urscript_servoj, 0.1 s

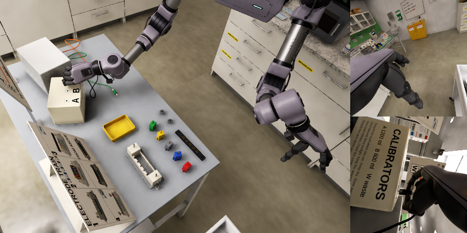R joints 7 18 65 -75 -37 37, 543 -545 156, 13 -91 -39, 98 5 21, 2, tips 17 34 108, 22 57 110, 5 45 64, -12 43 57, -28 40 52. L joints 28 3 94 -48 -109 83, 513 424 324, 21 20 -96, 22 -96 -15, 96, tips 15 12 123, 26 -105 124, 5 -106 125, -16 -106 122, -40 -102 103. Torso joints 655. Base. Camera 1057 148 1012, -56 -18 -81, -47 87 13
servoj([0.1242, 0.3223, 1.1416, -1.3098, -0.6379, 0.6476]) # right
rq_move(249) # right
set_thumb([0.017, 0.034, 0.108]) # right
set_index([0.022, 0.057, 0.110]) # right
set_middle([0.005, 0.045, 0.064]) # right
set_ring([-0.012, 0.043, 0.057]) # right
set_little([-0.028, 0.040, 0.052]) # right
servoj([0.4942, 0.0548, 1.6421, -0.8459, -1.9096, 1.4449]) # left
rq_move(0) # left
set_thumb([0.015, 0.012, 0.123]) # left
set_index([0.026, -0.105, 0.124]) # left
set_middle([0.005, -0.106, 0.125]) # left
set_ring([-0.016, -0.106, 0.122]) # left
set_little([-0.040, -0.102, 0.103]) # left
set_torso([0.655])
set_base([0.000, 0.000, 0.0000])

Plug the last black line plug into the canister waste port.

servoj([0.1241, 0.3219, 1.1326, -1.3185, -0.6337, 0.6603]) # right
rq_move(255) # right
set_thumb([0.017, 0.038, 0.106]) # right
set_index([0.022, 0.053, 0.107]) # right
set_little([-0.028, 0.039, 0.051]) # right
servoj([0.4936, 0.0554, 1.6431, -0.8454, -1.9100, 1.4444]) # left
set_base([0.000, 0.000, 0.0006])
